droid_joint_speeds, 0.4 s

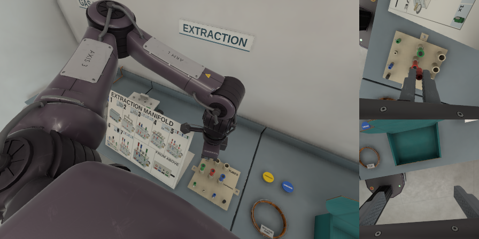R joints 9 143 -11 102 -77 51 99, 352 -486 478, 0 0 -100, 0 -100 0, 110. L joints 103 34 -113 120 -71 1 105, 379 109 199, 0 -1 -100, 93 36 0, 10. Torso joints 883. Base. Head 36 52. Camera 116 43 727, 50 36 -79, 59 -81 0

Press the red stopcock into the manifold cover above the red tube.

[0.01, 0.00, 0.00, 0.01, 0.00, 0.00, 0.00, 0.00, 0.46, 0.30, -0.27, -0.43, -0.04, 0.44, -0.73, 1.00, 0.001, 0.000, 0.000, 0.000, 0.00, 0.00]
